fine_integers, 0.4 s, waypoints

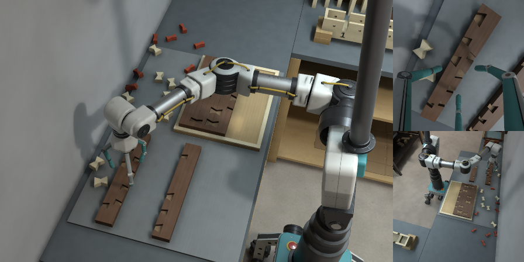R 707 71 857, 0 0 -100, -100 0 0, 96, tips 0 -55 199, 47 27 200, -48 27 200. Base. Camera 258 953 2259, 15 -61 -78, -96 -27 2
70652,7077,85689,22196,-22196,55,9645,0,-5469,19940,4717,2692,19974,-4752,2744,19958,0,0,0

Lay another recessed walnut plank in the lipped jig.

70809,7067,84338,22096,-22312,36,9674,0,-5330,19940,4696,2664,19974,-4666,2705,19958,-10,-1,-1
